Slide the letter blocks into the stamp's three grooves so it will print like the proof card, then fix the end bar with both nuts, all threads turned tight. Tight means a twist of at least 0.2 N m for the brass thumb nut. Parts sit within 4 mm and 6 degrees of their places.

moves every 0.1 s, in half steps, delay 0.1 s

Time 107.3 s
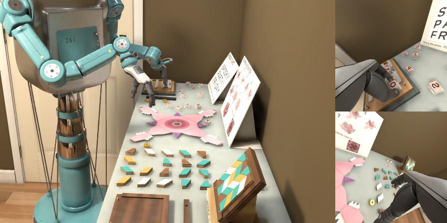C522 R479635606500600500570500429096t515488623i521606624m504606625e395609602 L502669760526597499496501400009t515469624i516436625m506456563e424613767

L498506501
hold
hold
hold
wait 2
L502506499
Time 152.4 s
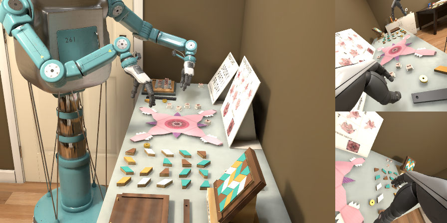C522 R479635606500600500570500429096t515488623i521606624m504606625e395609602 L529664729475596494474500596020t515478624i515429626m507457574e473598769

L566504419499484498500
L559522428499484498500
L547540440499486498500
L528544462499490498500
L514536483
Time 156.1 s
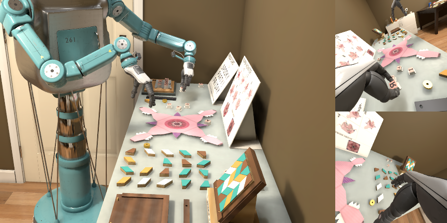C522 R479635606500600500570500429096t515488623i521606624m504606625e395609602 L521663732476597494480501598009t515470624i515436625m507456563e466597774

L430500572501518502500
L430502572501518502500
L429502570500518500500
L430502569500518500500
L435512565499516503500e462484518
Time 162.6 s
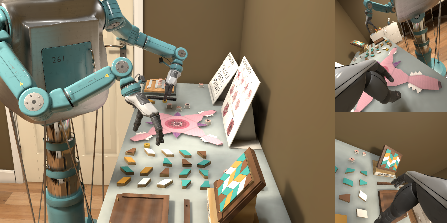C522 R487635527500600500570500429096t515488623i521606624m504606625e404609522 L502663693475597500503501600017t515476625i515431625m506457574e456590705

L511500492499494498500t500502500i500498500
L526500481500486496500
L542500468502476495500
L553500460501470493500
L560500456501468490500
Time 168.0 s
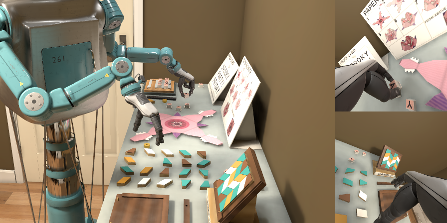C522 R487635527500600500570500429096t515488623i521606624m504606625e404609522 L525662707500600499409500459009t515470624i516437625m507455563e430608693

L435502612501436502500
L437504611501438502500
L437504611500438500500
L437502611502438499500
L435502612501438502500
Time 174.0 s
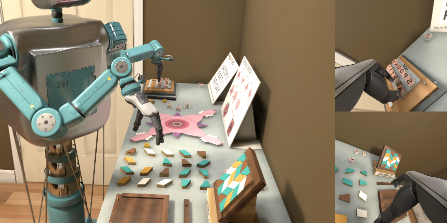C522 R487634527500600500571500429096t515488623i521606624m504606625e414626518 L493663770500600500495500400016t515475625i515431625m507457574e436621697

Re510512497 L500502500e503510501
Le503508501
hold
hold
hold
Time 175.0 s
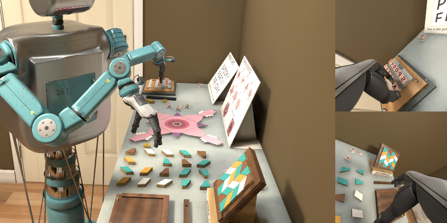C522 R485634517500600500568500427096t515488623i521606624m504606625e412627506 L500664759500600500491500400016t515475625i515431625m507457574e441622685

B541461463
B543458462
B542458462
B540461463
B535466467
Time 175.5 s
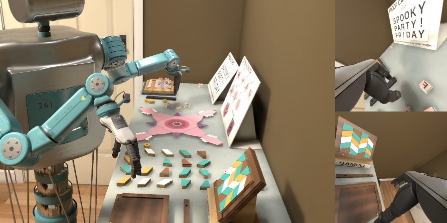C522 R470635472500600500557500418096t515488623i521606624m504606625e397627472 L520663710500600500477500403016t515475625i515431625m507457574e451622645

B528473474
B519482482
B510491491
hold
hold
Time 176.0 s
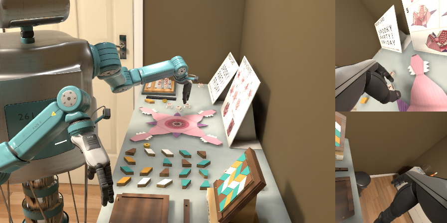C522 R461635451500600500551500414096t515488623i521606624m504606625e389627459 L527663684500600500470500405016t515475625i515431625m507457574e454622629

hold
hold
hold
hold
L501500497500502500500t500501500i500499500
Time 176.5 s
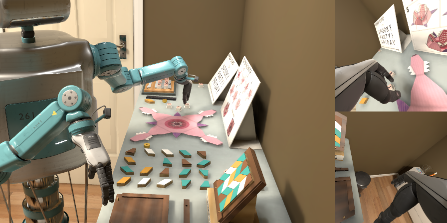C522 R461635452500600500551500414096t515488623i521606624m504606625e390627460 L527664685500600500470500405016t515475625i515431625m507457574e454622629

L507500478500510500500t500502500i500498500
L515500456500522500500
L526500425500536500500t500502500
L533500401500548500500
L539498383500556500500
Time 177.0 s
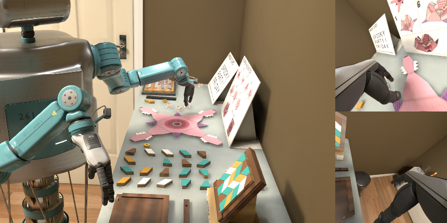C522 R461635452500600500551500414096t515488623i521606624m504606625e390627460 L531664673500600501452501412019t515477625i515429625m507457574e450625628

L540498376498560501500
L541500374498562501500
L541500374498562501500
L543500373497562499500
L543498373497562499500
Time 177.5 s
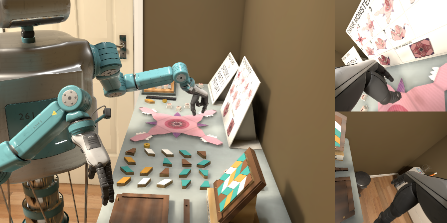C522 R461635452500600500551500414096t515488623i521606624m504606625e390627460 L542663640500600501413500450020t515478625i515429625m507457574e449627626

L541498374498562501500e533488507
L544498374498562501500
L544500374498562501500
L543500373499562498500
L541498374499562498500
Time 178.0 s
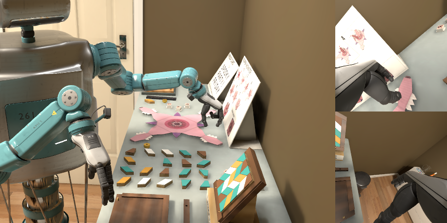C522 R461635452500600500551500414096t515488623i521606624m504606625e389627460 L553663607500600500400500505020t515478625i515429625m507457574e461624627

L542498375498562501500
L544498374498562501500
L544498374500560500500
L541498374499560498500
L541498374497560499500
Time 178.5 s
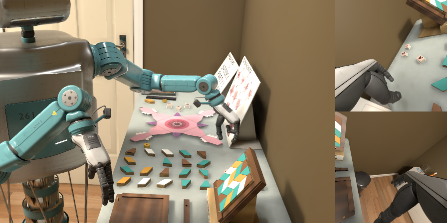C522 R461635452500600500551500414096t515488623i521606624m504606625e389627460 L564663574500600501418499557020t515478625i515429625m507457574e485620621

L541500374498562501500
L541500378500560500500
L536498401499548498500
L526496425497536499500
L520498437498532501500
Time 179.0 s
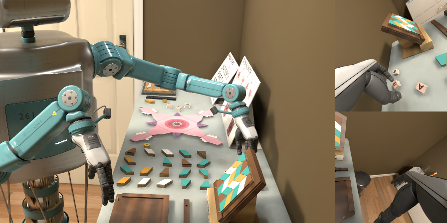C522 R461635451500600500551500414096t515488623i521606624m504606625e389627460 L574663544500600501456499590020t515478625i515429625m507457574e508611605

L522502440500530500500
L522512447499528498500
L517526452499528498500
L516534453499530498500
L512534459500526500500
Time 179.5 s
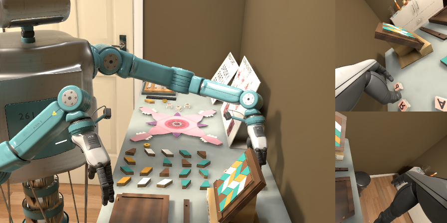C522 R461635452500600500551500414096t515488623i521606624m504606625e389627460 L579666530500600500482500598020t515478625i515429625m507457574e516613586

L506534474500518500500
L501526490499510498500
L501514497499504498500
L502504499500502500500
hold
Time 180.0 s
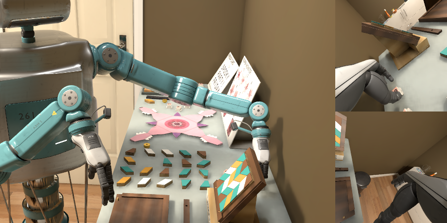C522 R461635452500600500551500414096t515488623i521606624m504606625e389627460 L580673525500600500494500600020t515478625i515429625m507457574e518615576

hold
hold
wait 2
L500498500
L500488500
L500480500
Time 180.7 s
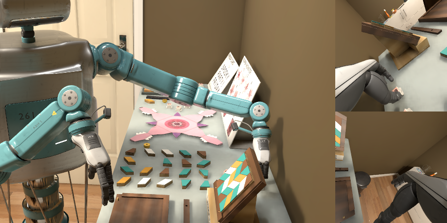C522 R461635452500600500551500414096t515488623i521606624m504606625e389627460 L580672525500600500494500600020t515478625i515429625m507457574e518615576

L500482500
L501490502
L501508502500498500500
L500522500
L500520500
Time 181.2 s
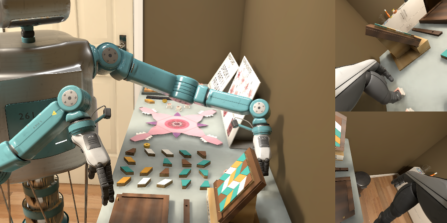C522 R461635452500600500551500414096t515488623i521606624m504606625e389627460 L580672525500600500494500600020t515478625i515429625m506457574e518615577

L500508500
hold
hold
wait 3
L500490500
L500478500
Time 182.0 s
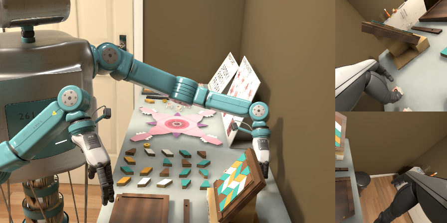C522 R461635452500600500551500414096t515488623i521606624m504606625e389627460 L580672525500600500494500600020t515478625i515429625m507457574e517615577

L500480500
L500490500500502500500
L500510500
L500522500
L500520500
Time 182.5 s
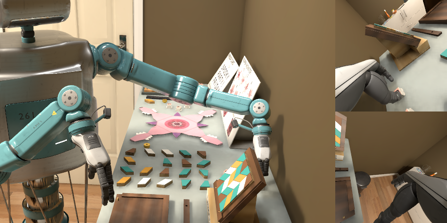C522 R461635452500600500551500414096t515488623i521606624m504606625e389627460 L580672525500600500494500600020t515478625i515429625m507457574e518615577

hold
L500502500
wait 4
L500490500
L500480500
L500480500
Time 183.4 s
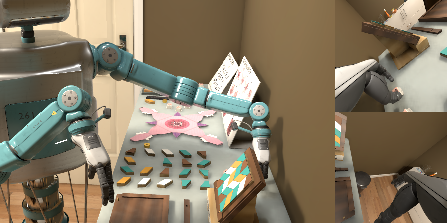C522 R461635452500600500551500414096t515488623i521606624m504606625e389627460 L580672525500600500494500600020t515478625i515429625m507457574e518614577

L500490500
L500508500
L500522500
L500520500
hold
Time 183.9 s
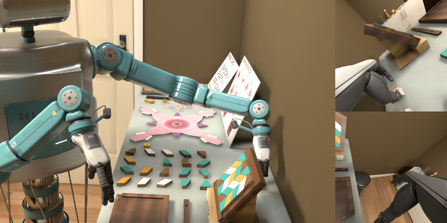C522 R461635452500600500551500414096t515488623i521606624m504606625e389627460 L580672525500600500494500600020t515478625i515429625m507457574e518615576

L500502500
hold
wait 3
L500488500
L500478500
L500480500
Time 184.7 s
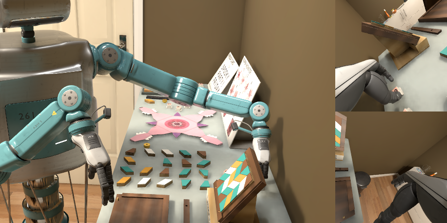C522 R461635452500600500551500414096t515488623i521606624m504606625e389627460 L580671525500600500494500600020t515478625i515429625m507457574e518614577

hold
L500508500
L501522502
L500520500
hold
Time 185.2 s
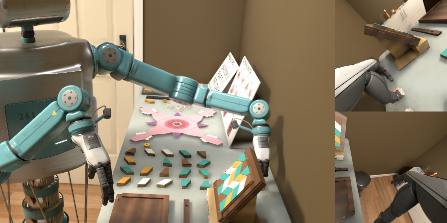C522 R461635452500600500551500414096t515488623i521606624m504606625e389627460 L580672525500600500494500600020t515478625i515429625m507457574e517615576

L500502500499500498500
hold
hold
hold
hold
L498490501
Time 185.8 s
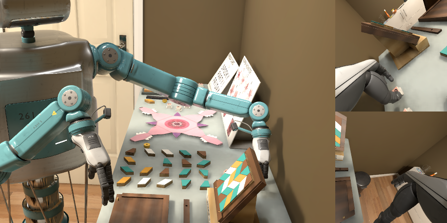C522 R461635452500600500551500414096t515488623i521606624m504606625e389627460 L580673525501600500494500600020t515478625i515429625m507457574e517615577

L498478501
L500480500
hold
L500508500
L500520500501500502500
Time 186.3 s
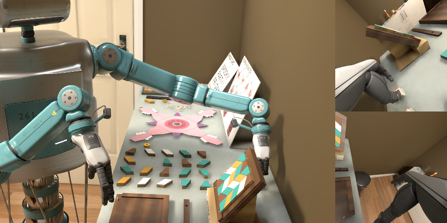C522 R461635452500600500551500414096t515488623i521606624m504606625e389627460 L580670525501600500494500600020t515478625i515429625m507457574e517615578

L500520500
hold
L500504500
hold
hold
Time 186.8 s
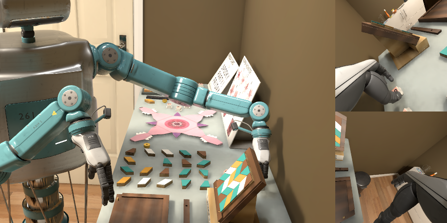C522 R461635452500600500551500414096t515488623i521606624m504606625e389627460 L580673525500600500494500600020t515478625i515429625m507457574e517615576

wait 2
L506500503500498500500
L512500509
L512500509498498501500
L511498508
hold
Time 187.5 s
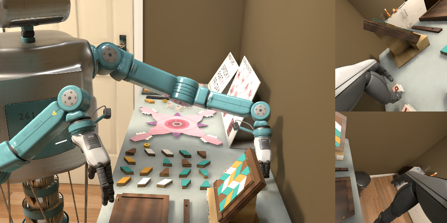C522 R461635452500600500551500414096t515488623i521606624m504606625e389627460 L582673527499600499493501600020t515478625i515429625m507457574e518614574

hold
hold
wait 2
L502500504
hold
hold
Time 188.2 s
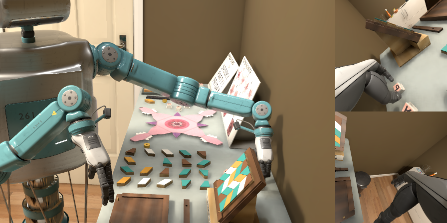C522 R461635452500600500551500414096t515488623i521606624m504606625e389627460 L582673527499600499493501600020t515478625i515429625m506457574e518614574

hold
L503514496502498499500
L505528493t500496500i500502500
L503532494t500491500i500507500
L501528497t500494500i500510500
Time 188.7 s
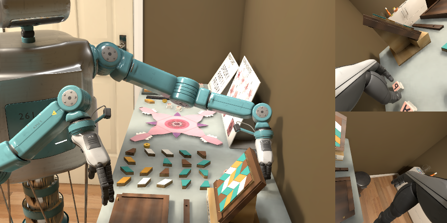C522 R461635452500600500551500414096t515488623i521606624m504606625e389627460 L583677527500600500492500600018t515476625i515430625m507457574e519615570

L500516500t500495500i500504500
Lt500500499
Lt500493498i500505498m500500499
Lt501488497i502511497m500500497
Lt501484496i502515496
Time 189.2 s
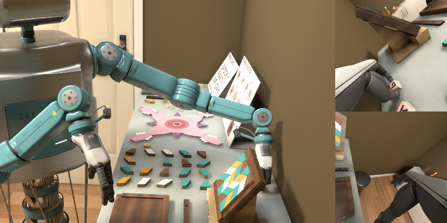C522 R461635452500600500551500414096t515488623i521606624m504606625e389627460 L583679526500600500492500600010t515471624i515436625m507457574e519615568

Li502514496m500500497
Li502515496m500500497
Li502515495m500500497
Lm500500497
L500488500
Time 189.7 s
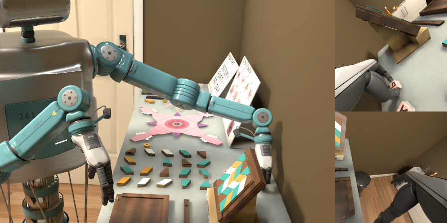C522 R461635452500600500551500414096t515488623i521606624m504606625e389627460 L583679526500600500492500600008t515470624i515436625m507457569e519615568

L501470502500498500500m500500497
L502444504499490498500
L498430508500480500500m500500497
L489442526500472500500
L481464544498468501500e477484601
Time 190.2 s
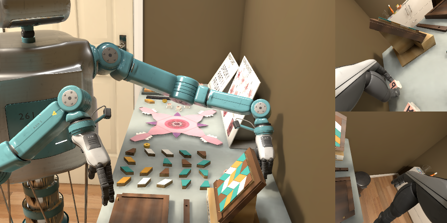C522 R461635452500600500551500414096t515488623i521606624m504606625e389627460 L583667528501600501482500598008t515470624i515437625m507456565e517613584

L476476552498468501500m500499499e468492592
L473480555498466501500e459508579
L469490569500460500500e441534572
L465500587501454502500e429546570
L462502602501448502500
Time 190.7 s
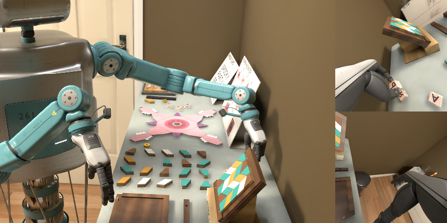C522 R461635451500600500551500414096t515488623i521606624m504606625e389627460 L576662543501600500451500587009t515470624i515437625m507456563e504617605

L457502614501442502500
L451500624500436500500
L449502629500434500500
L448504628501434502500
L449504625501434502500
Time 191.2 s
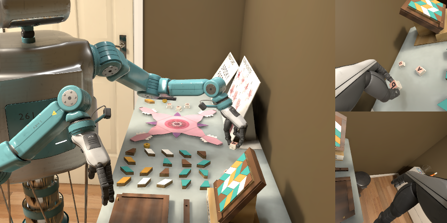C522 R461635452500600500551500414096t515488623i521606624m504606625e390627460 L564662575501600499412501548009t515470624i515437625m507456563e477627620

L449506625501434502500
L449506625501436502500
L449506625501436502500
L448506623499434503500
L448508623499434503500
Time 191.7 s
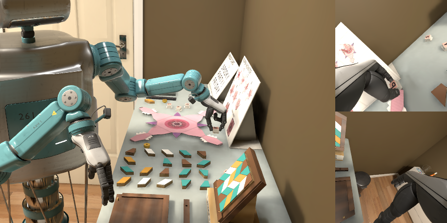C522 R461635452500600500551500414096t515488623i521606624m504606625e390627460 L551662608501600500400501490009t515470624i515437625m507456563e456631623

L448508623501434502500
L449508625501434502500
L448508623499434503500
L448508623499434503500
L448508623499434503500
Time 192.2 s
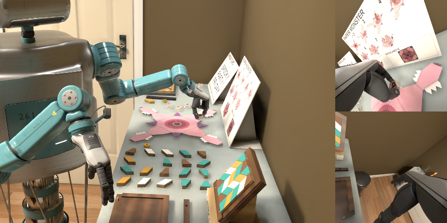C522 R461635452500600500551500414096t515488623i521606624m504606625e390627460 L537662641501600500424501436009t515470624i515437625m507456563e447633622

L449508621499436503500
L453508611501440502500
L462508593501452502500e515488510
L472508563499468503500
L485508535499484503500
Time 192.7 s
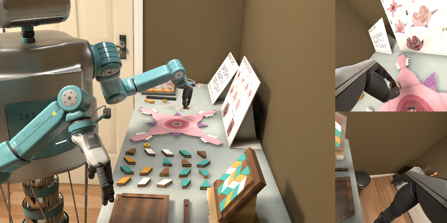C522 R461635452500600500551500414096t515488623i521606624m504606625e390627460 L525663670501600500465500406009t515470624i515437625m507456563e449631624

L494506514501494502500
L498502505
hold
hold
hold
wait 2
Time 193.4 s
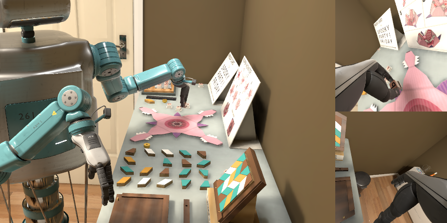C522 R461635452500600500551500414096t515488623i521606624m504606625e390627460 L524663673500600500469500405009t515470624i515437625m507456563e449630624

hold
hold
L499502498
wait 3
B498502502
B491508508
B482517516
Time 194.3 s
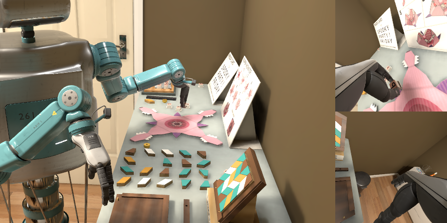C522 R462635452500600500551500414096t515488623i521606624m504606625e391627462 L523663674500600500470500405009t515470624i515437625m507456563e449631626

B472527524
B465534531
B459538536
B456540539
B455541539
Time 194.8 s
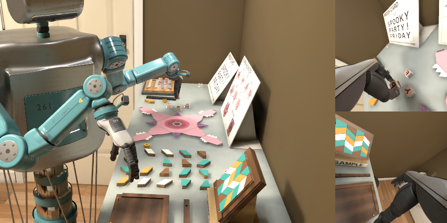C522 R477635485500600500560500420096t515488623i521606624m504606625e406627489 L513664713500600500481500402009t515470624i515437625m507456563e444631659

B458539537
B463535534
B469529528
B477521520
B487512512
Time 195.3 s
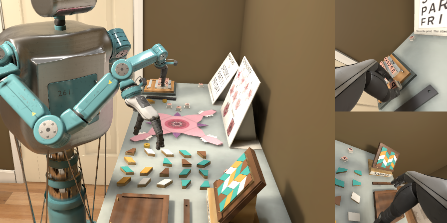C522 R489635525500600500570500428096t515488623i521606624m504606625e418627517 L497664756500600500493500400009t515470624i515437625m507456563e436631691

hold
hold
hold
hold
hold
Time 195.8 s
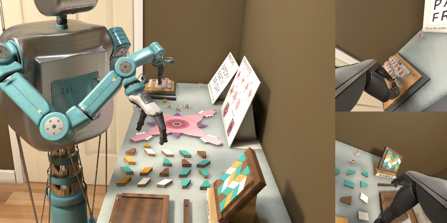C522 R490635529500600500571500429096t515488623i521606624m504606625e419627518 L494664759500600500494500400009t515470624i515437625m507456563e435631692

hold
hold
L497514499
L495526498500498500500
L495528498
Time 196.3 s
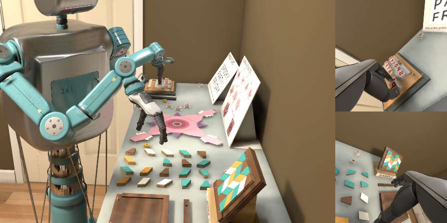C522 R490635529500600500571500429096t515488623i521606624m504606625e419627519 L494666759500600500495500400009t515470624i515437625m507456563e435632691

L496522497
L497514499499500498500
L497506499
hold
L500500500
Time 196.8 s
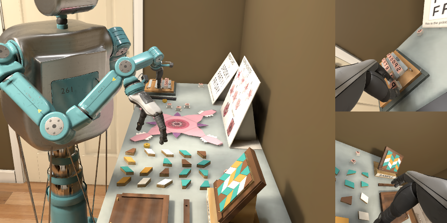C522 R490635529500600500571500429096t515488623i521606624m504606625e419627519 L493670759500600500495500400009t515470624i515437625m507456563e434633690

hold
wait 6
L499506498500498500500
L498512496
L499516498
L500514500
